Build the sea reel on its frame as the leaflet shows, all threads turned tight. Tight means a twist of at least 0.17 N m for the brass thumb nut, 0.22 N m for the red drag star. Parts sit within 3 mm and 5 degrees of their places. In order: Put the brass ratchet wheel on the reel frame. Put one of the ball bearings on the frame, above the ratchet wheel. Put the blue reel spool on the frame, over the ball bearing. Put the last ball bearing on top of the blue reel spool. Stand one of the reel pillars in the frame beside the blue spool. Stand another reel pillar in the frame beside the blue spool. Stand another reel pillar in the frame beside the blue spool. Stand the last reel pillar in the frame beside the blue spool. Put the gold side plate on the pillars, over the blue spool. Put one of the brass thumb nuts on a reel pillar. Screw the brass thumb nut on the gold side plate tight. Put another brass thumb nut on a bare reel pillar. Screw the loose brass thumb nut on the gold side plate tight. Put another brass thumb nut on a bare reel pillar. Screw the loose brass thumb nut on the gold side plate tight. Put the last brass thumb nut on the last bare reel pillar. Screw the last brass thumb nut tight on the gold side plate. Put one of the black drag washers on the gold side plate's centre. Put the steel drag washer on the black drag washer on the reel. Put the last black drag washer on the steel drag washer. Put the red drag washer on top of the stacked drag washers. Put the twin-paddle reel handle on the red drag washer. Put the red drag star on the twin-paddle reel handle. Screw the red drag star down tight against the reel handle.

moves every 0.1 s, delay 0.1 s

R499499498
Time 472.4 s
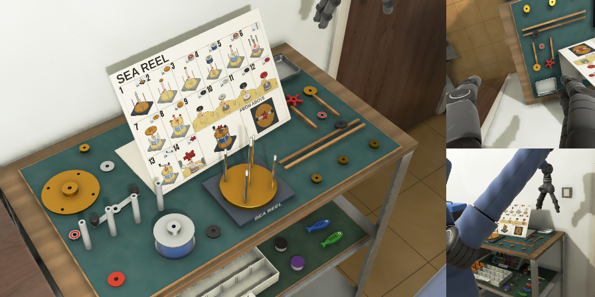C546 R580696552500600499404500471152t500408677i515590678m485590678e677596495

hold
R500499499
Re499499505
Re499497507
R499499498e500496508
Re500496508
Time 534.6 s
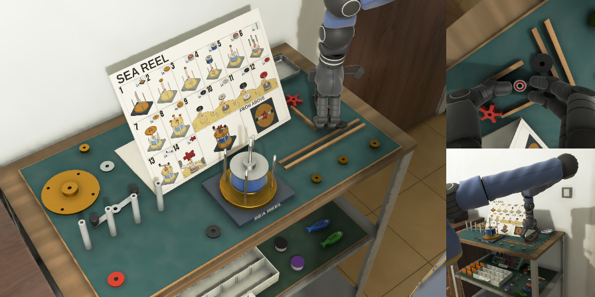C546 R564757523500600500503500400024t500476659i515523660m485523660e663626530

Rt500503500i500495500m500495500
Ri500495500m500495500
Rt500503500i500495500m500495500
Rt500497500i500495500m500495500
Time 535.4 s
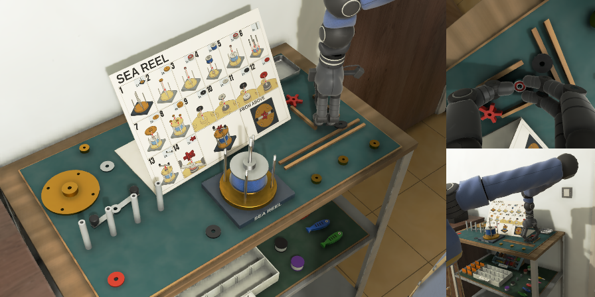C546 R564757523500600500503500400013t500477659i515514660m485511660e663626530

Rt500503499i500498499m500500499
Rt500505498i500495498m500500498
Rt500504499i500496499m500501499
R500494498m500499499
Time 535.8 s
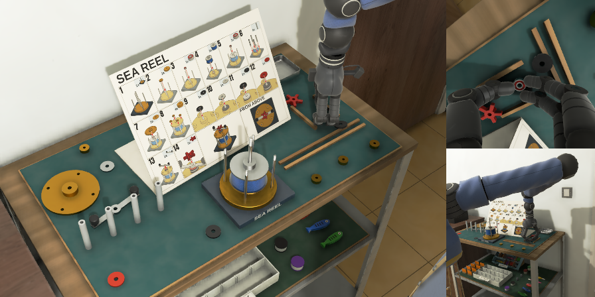C546 R564756523500600500503500400011t500479658i515514660m485510659e663626530

R500487498t500503499
R497477495500501500500i500496498m500498499e501489497
R493468489500504500500t500504498e497484496
R486462480500508500500i500495498m500497499e490482496
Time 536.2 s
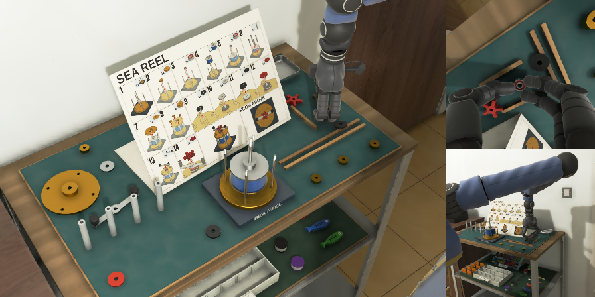C546 R564750522500600500502500400010t500479659i515514660m485510659e663621529

R480463472500511500500t500505498
R475467468500514500500
R473470465500515499500t500506498i500494497
R472472463500516499500m500496499e468483497
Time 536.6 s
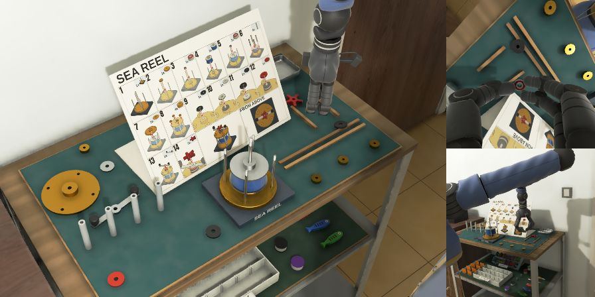C546 R555735511500600501484500401010t500479659i515514661m485510660e653613528

R472474462500516500500e468482495
R472475461499516500500t500506497e469484495
R472476462499516500500e468486494
R472476462499516500500e467482491
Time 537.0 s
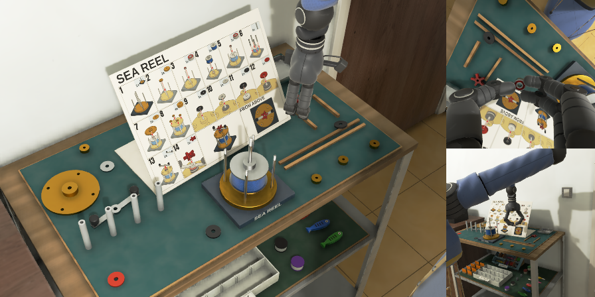C546 R543725495500600501461501408010t500479659i515514661m485510660e638605525

R471476461499516501500e467471485
R471475461500516501500e466470483
R472476461500516500500e467479486
R472478462499516500500e468487488
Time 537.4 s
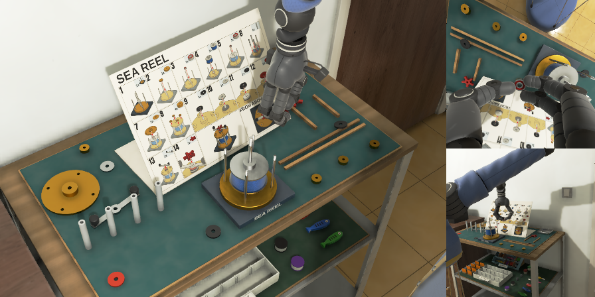C546 R532716481500600501443501418010t500479659i515514661m485510660e626595520

R472479463499516500500e469490488
R475482466499514500500e471492489
R479486470500512501500e475495490
R484493477500509501500e481499494
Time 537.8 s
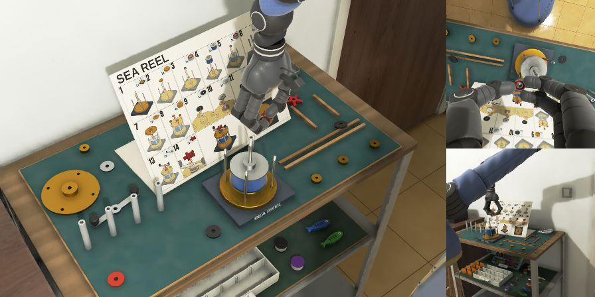C546 R519707464500600501424501435010t500479659i515514661m485510660e609588512

R489501485499506500500e486504498
R494505492499504500500
R498507496
R500507498
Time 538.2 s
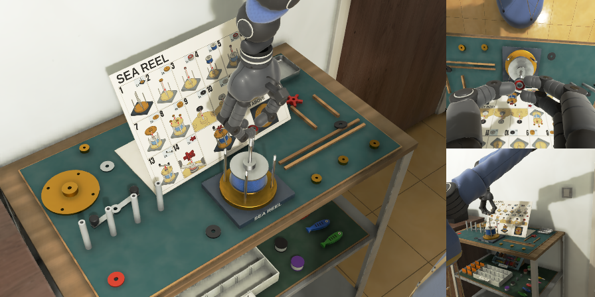C546 R515708459500600500418500442010t500479659i515514661m485510660e604589511

R500504498
R500501498
hold
hold
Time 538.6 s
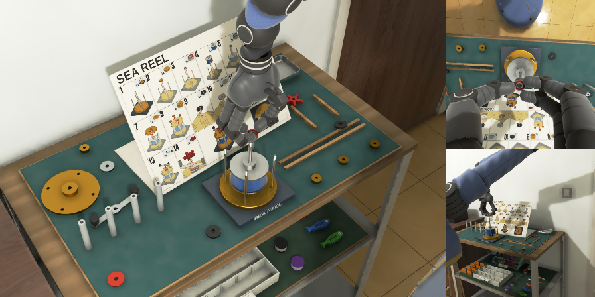C546 R515710459500600500419500442010t500479659i515514661m485510660e603590512

R500499499
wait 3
R499500499
R499501500
R499502500
hold
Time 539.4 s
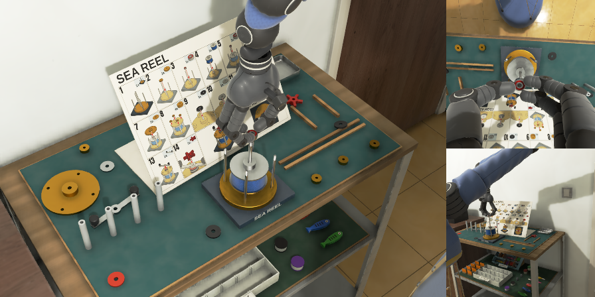C546 R514711460500600500418500442010t500479659i515514661m485510660e603591512

R500500498
Ri500493496m500498499
hold
hold
R500500499500492500500t500508495i500492495m500496498
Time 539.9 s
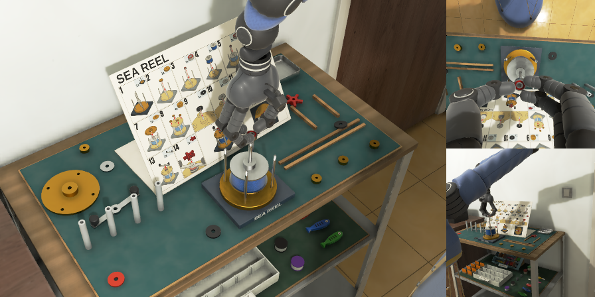C546 R514711460500600500418500442010t500479659i515514661m485510660e603591512

R500502498500479500500
R500504498501471500500i500491495
R500505498501468500500t500509495
R500504498500467500500
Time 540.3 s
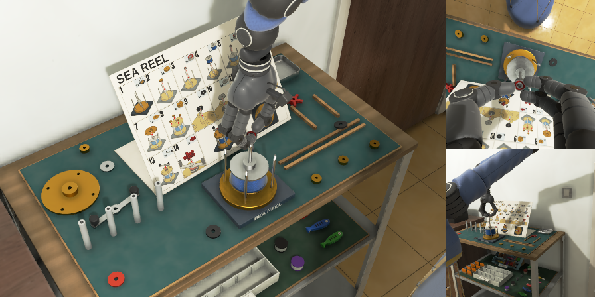C546 R514712459500600500441500420010t500479659i515514660m485510660e602591512

R501503498500467500500
R501503498500467500500
R501503498501467499500
R501503498501467499500
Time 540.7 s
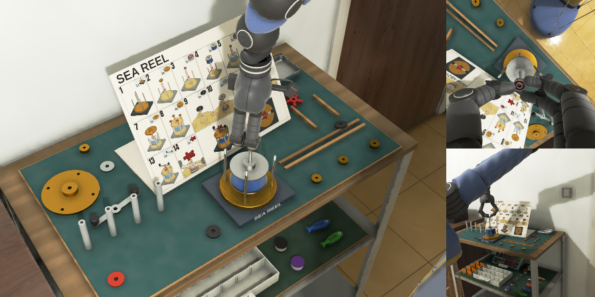C546 R514712459500600500485500401010t500479659i515514660m485510660e602590511

R501503498500466500500
R501503499500466500500
R501503499500467500500
R501503498500467500500
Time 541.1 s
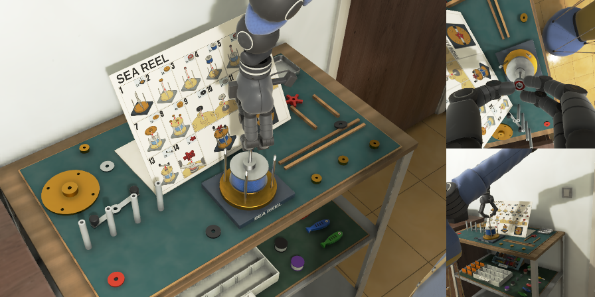C546 R514713459500600500534500406010t500479659i515514660m485510660e602589511

R501503499501467500500
R501503499501467499500
R501503499500467499500
R501503499500467500500
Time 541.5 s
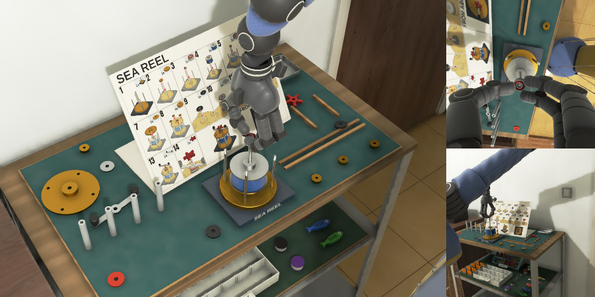C546 R515713459500600500574500433010t500479659i515514660m485510660e602588510

R501503499500467500500
R501504499500467500500
R501503499500466500500
R501503499501466500500
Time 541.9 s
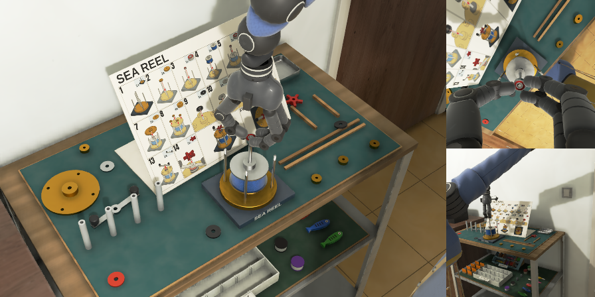C546 R515714459500600500597500476010t500479659i515514660m485510660e603587510

R500503499501467499500
R500503499500467499500
R500503499500467500500
R501503500500467500500
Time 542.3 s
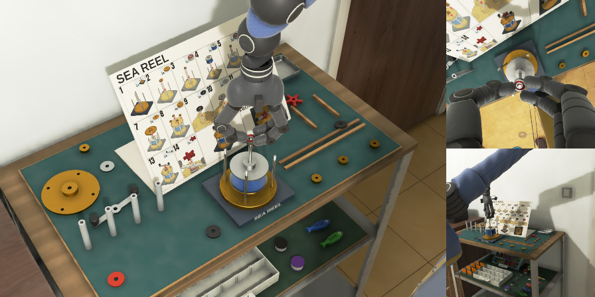C546 R515714459500600500597500525010t500479659i515514660m485510660e602586509

R501503500500468500500
R500503499500479500500
hold
hold
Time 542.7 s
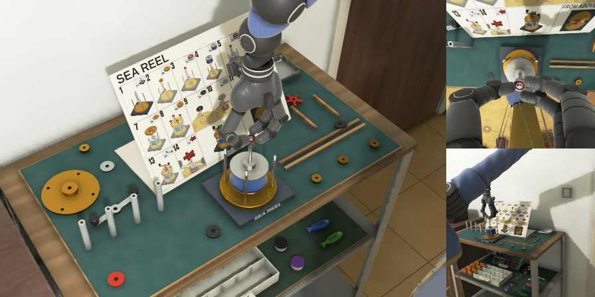C546 R515715459499600500582501557010t500479659i515514660m485510660e603586509

R500504499e497501499
R500507499t500514492i500488494m500493497
R500511498t500521487i500483491m500487494
R500516499t500522486i500482490m500486493
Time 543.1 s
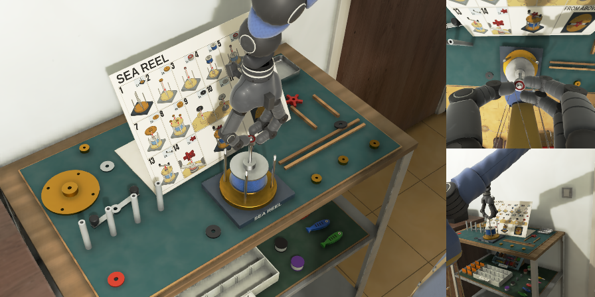C546 R515715459499600500581501558010t500479659i515514660m485510660e602585509

R500521499
R500525499i500481489m500490494
R501526499i500480489m500493497
R502527499i500478487m500499501
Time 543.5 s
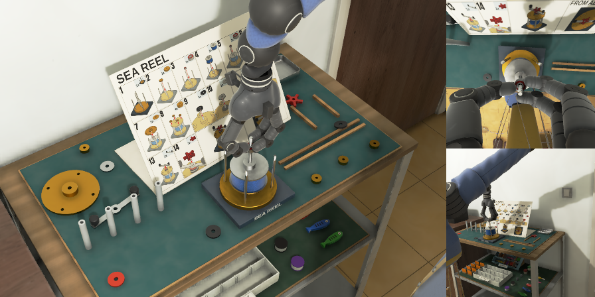C546 R515723459499600500581501558005t500481658i515516660m485502655e599590510

R502526499
R502524500e491514503
R502519500e493511502
R502514499t500519489i500480490m500494496
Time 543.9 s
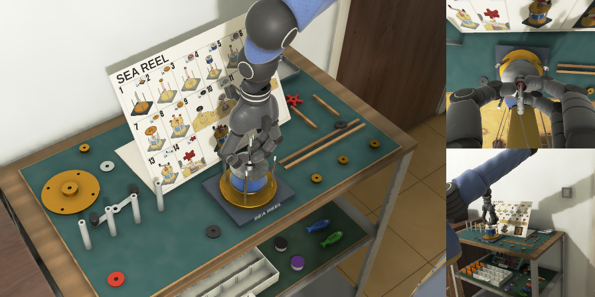C546 R515730459499600500581501558004t500481658i515516660m485502656e597594511

R502515500500500499500
R502515500
R502513500
hold
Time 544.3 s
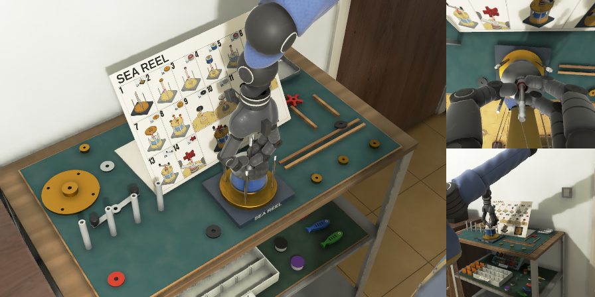C546 R515732459499600500581501558001t500483655i515516660m485499653e596595511

hold
R503507500t500509497i500489496m500499500
R502503499t500501500i500499500m500501500
R502502499t500498500i500501500m500502500
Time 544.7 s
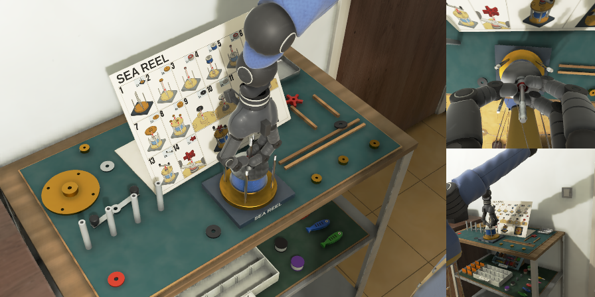C546 R515732459500600500581500558001t500483655i515516660m485498653e596595511

Rt500497500i500503500m500503500
R502502499t500496501i500504501m500505501
R501500499t500492502i500508501m500516504
R501493499t500491503i500509501m500521506
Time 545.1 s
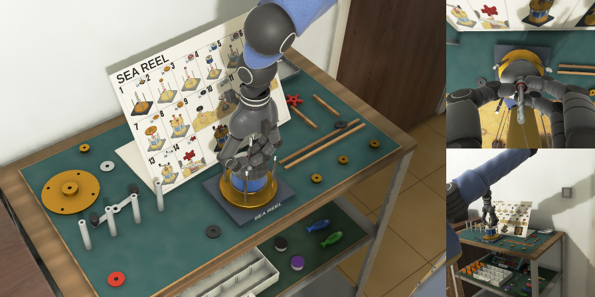C546 R515732459500600500581500558009t500478655i515518659m485502652e596595511

R501484499t500495503i500509501m500526508
R500471498t500501502i500502500m500522506
R501462498i500499500m500507503e514479493
R501462498i500497500m500498501e515478493
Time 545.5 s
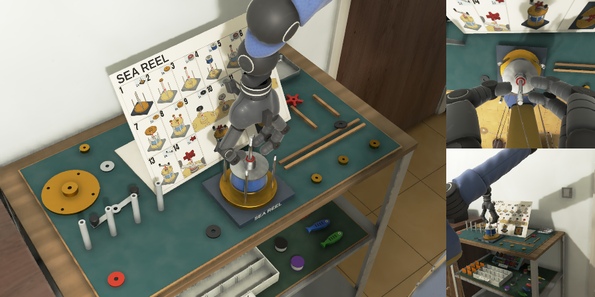C546 R515721459500600500581500558029t500475658i515524660m485528660e600588510

R499466498
R493475498500502500500
R486483496500506500500
R473491493500511500500m500499500
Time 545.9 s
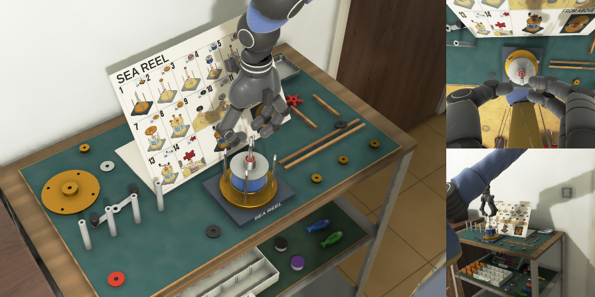C546 R513710459499600500584501555024t500476658i515522660m485523660e602583507

R461497489500516499500
R453503486500520499500e456508485
R449505485500522500500e455510483
R449507485501522501500
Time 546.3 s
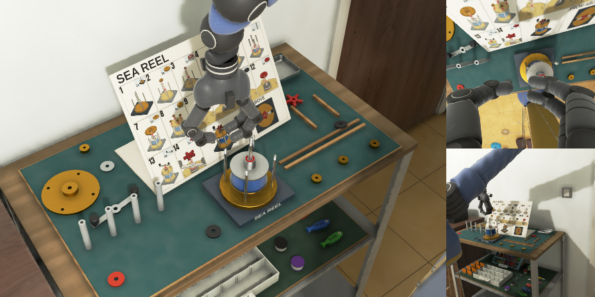C546 R494711454501600500595499530024t500476658i515522660m485523660e584585500

R450508485501522501500
R451513486500521501500
R453519487500520501500
R462526489501516501500
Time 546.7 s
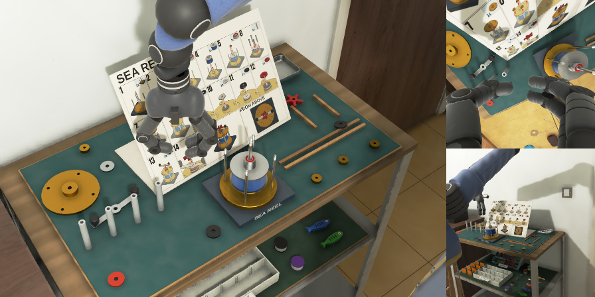C546 R472717449501600499600499499024t500476658i515522660m485523660e565594493

R473531492501511501500
R485529495501506502500e482523498
R494524498500503502500e490517501
R499516499
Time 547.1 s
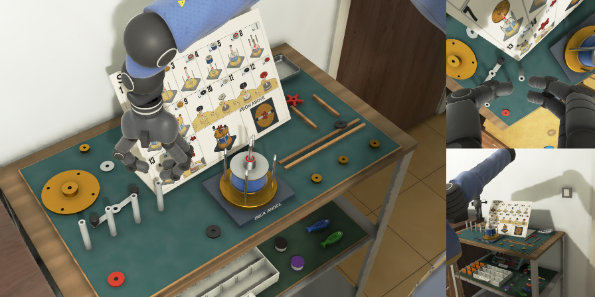C546 R464729447500600500599500487024t500476658i515522660m485523660e556602490

R501511498
R500506498
R499504498
hold
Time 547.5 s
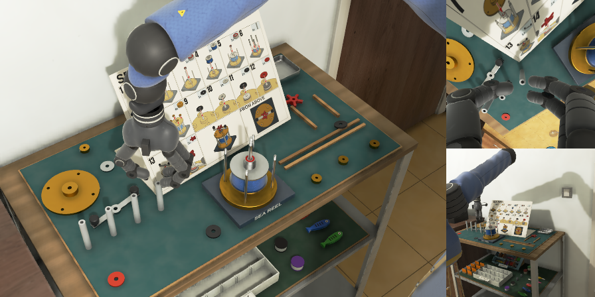C546 R464733447500600500599500487024t500476658i515522660m485523660e556605491

hold
hold
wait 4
R501500499
R501502499
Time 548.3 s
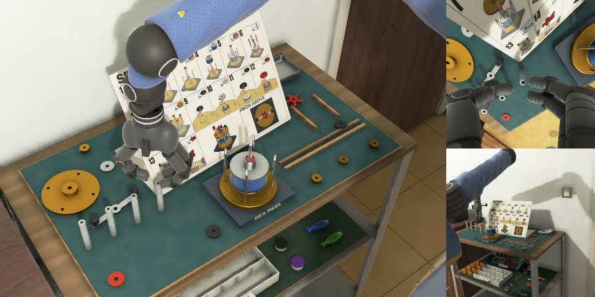C546 R464733447500600500599500487024t500476658i515522660m485523660e556605491

R501504499
R501505499
R501505499
R501505499
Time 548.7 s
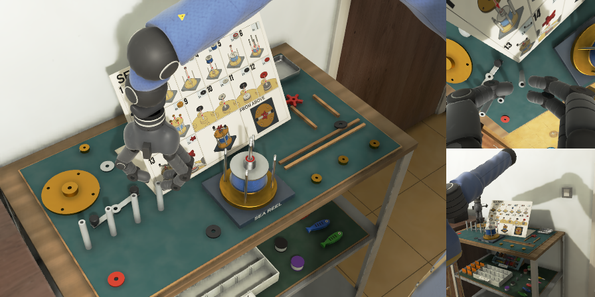C546 R465735447500600500599500487024t500476658i515522660m485523660e555606492

R500505499
R500505499
R500505499
R500505498
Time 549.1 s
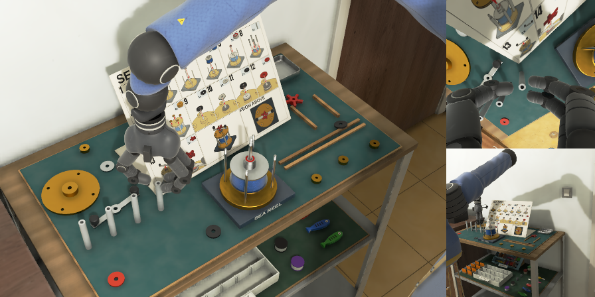C546 R465738447500600500599500487024t500476658i515522660m485523660e555608492

R500505498
hold
R501500499
hold
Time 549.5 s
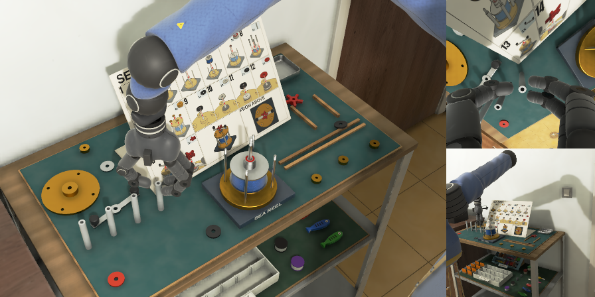C546 R465739447500600500599500487024t500476658i515522660m485523660e554609492

R500499499
Rt500501501i500498500m500498500
Rt500504501i500495500m500495500
Rt500505500i500495500m500495500
Rt500505500i500495500m500495500
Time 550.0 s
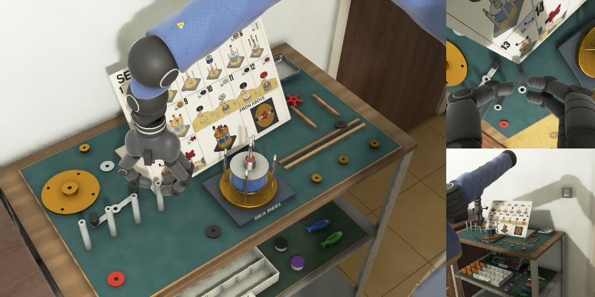C546 R465739447500600500599500487017t500479659i515519660m485519660e554609492

Rt500504500i500495500m500495500
Rt500503500i500495500m500495500
Rt500503500i500495500m500495500
Rt500504500i500495500m500495500
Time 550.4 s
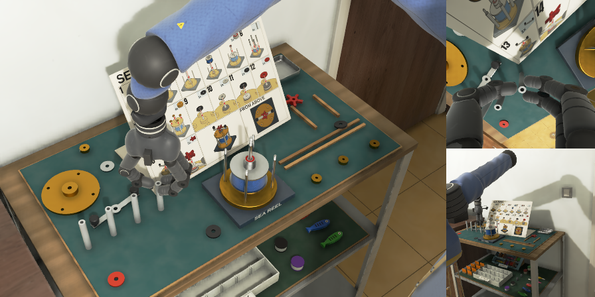C546 R465739447500600500599500487007t500483659i515513660m485513660e554609492

Rt500504500i500495500m500495500
Rt500505500i500495500m500495500
Rt500500499i500499499m500499499
Rt500501498i500499499m500499499
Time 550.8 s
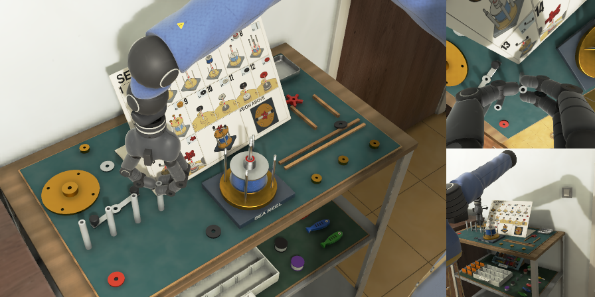C546 R465739447500600500599500487000t500487659i515509661m485509661e554609492

Rt500501498
R500493498t500503499i500498499m500498499
R500485498501500499500
R502478499t500502499
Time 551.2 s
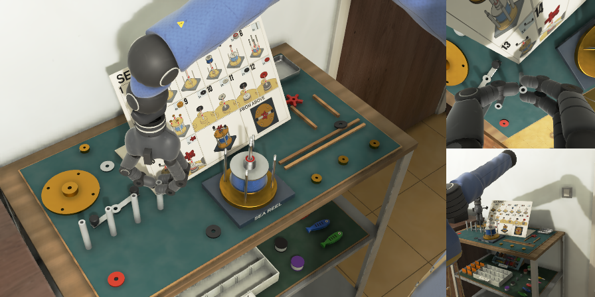C546 R465737447500600500599500487000t500487658i515509660m485509660e555608492

R504475498t500502499i500498499m500498499
R514471498
R526468498500501500500e523480509
R536467499e531477513
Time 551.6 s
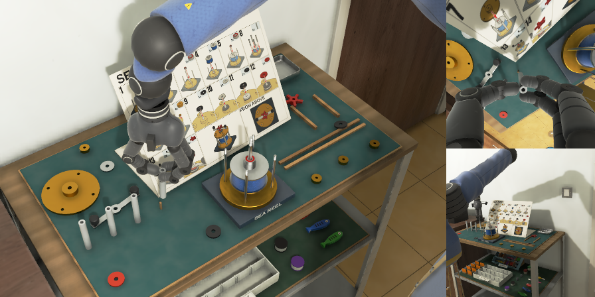C546 R471725447500600501599500486000t500487658i515509660m485509660e562600493

R541467498e534478514
R543467498500501499500e536480514
R544468498e538481514
R545469498499501499500e539482513
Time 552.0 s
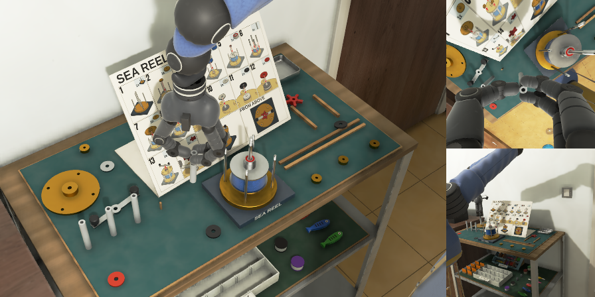C546 R486713447499600501599501485000t500487658i515509660m485509660e573592498

R545471497499501499500e540483512
R541475498500501499500
R536479498
R527488498
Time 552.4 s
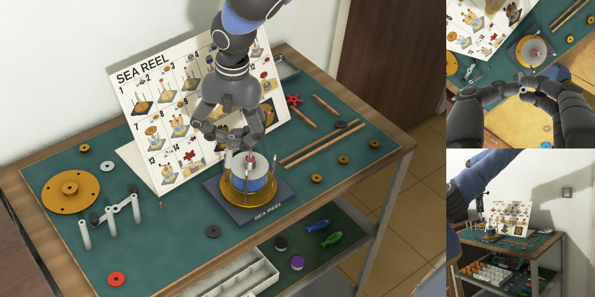C546 R507701446499600501599501484000t500487658i515509660m485509660e594583503

R518498498
R510505498
R504508499
R501507498
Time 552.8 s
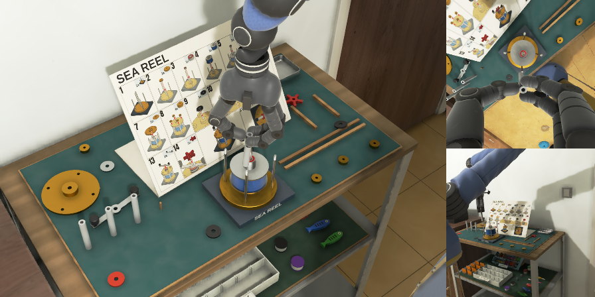C546 R512702446500600501599500484000t500487658i515509660m485509660e597584505

R500504498
R500501498
R500500498500501500500
hold
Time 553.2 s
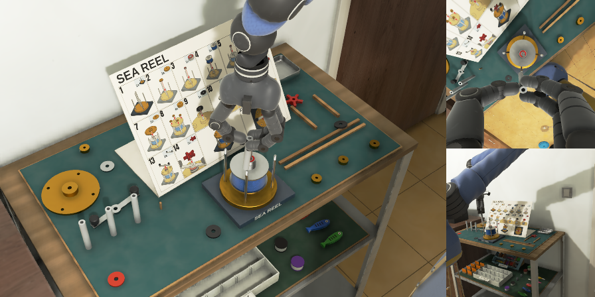C546 R512704446500600500599500484000t500487658i515509660m485509660e596585506

R500499499500500500500
hold
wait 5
R502500499
R503502499
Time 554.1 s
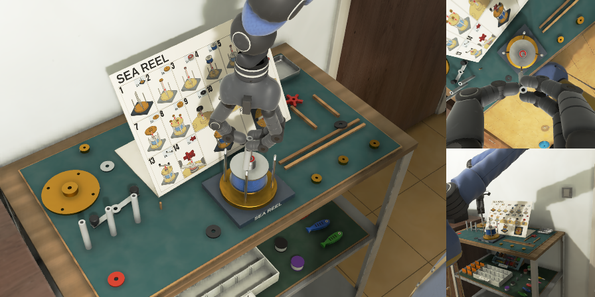C546 R512704446500600500599500484000t500487658i515509660m485509660e597585506

R502503499
R500503499
R500504498
R500504498
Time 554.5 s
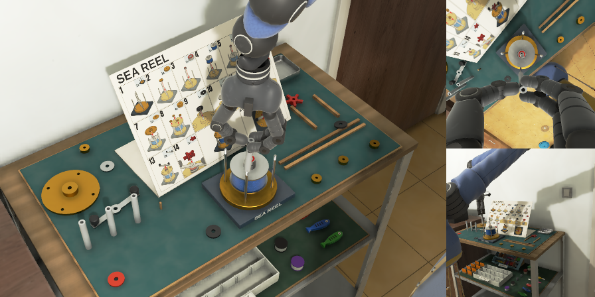C546 R513706446500600500599500484000t500487658i515509660m485509660e596586507

R500505499
R500503499
hold
hold
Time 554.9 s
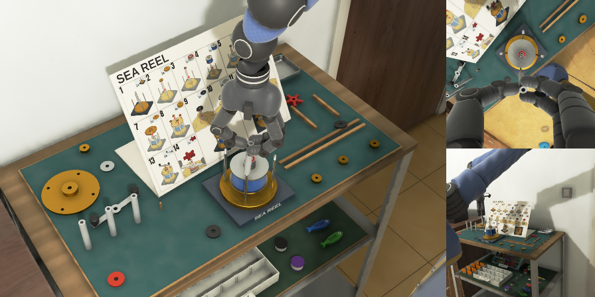C546 R513708446500600500599500484000t500487658i515509660m485509660e596587507

R499505498e498502501
R498512498
R497518499
R497523499
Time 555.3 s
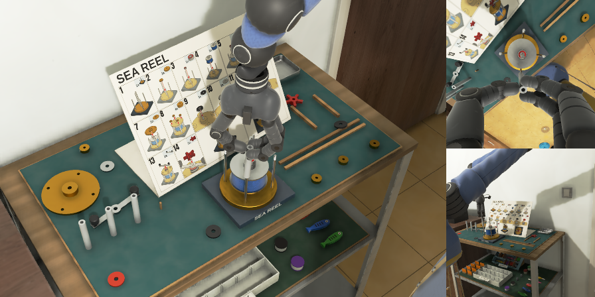C546 R512712446500600500599500484000t500487658i515509660m485509660e593589507

R498529499
R500532498e490521507
R501530498e491519506
R500525498e492517505
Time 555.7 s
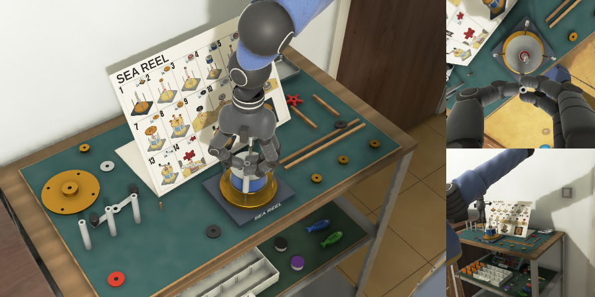C546 R512726446500600500599500484000t500487658i515509660m485509660e588597509

R500518499
R500511499
R500506499
R500503498
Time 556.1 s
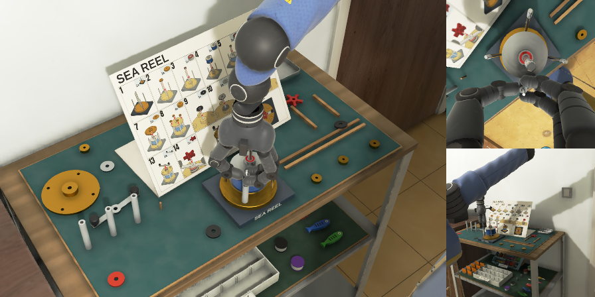C546 R512732447500600500599500484000t500487658i515509660m485509660e586601510

R500501498
hold
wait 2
R500498499t500501499i500499499m500499499
R500496499t500496500i500505500m500505500
